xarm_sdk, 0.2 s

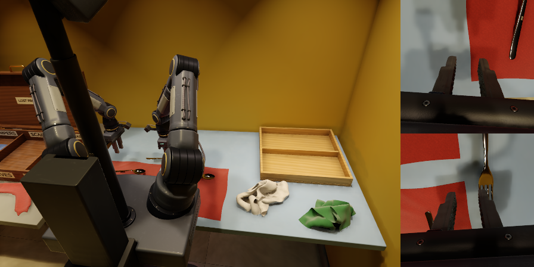R 436 -12 844, 0 0 -100, 100 0 0, 29. L 439 252 862, 0 0 -100, -99 11 0, 28. Base. Camera -511 -392 1634, 81 18 -56, 17 -98 -7
right.set_servo_cartesian([436.3, -11.7, 844.4, -179.8, 0.0, 89.8])
right.set_gripper_position(221)
left.set_servo_cartesian([438.8, 252.2, 861.5, 180.0, -0.2, -96.4])
left.set_gripper_position(220)
base.move(0.0, 0.0, 0.0)

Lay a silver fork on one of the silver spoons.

right.set_servo_cartesian([453.4, 18.5, 838.7, -180.0, -0.1, 89.8])
left.set_servo_cartesian([465.3, 259.0, 863.6, 179.9, -0.2, -98.9])
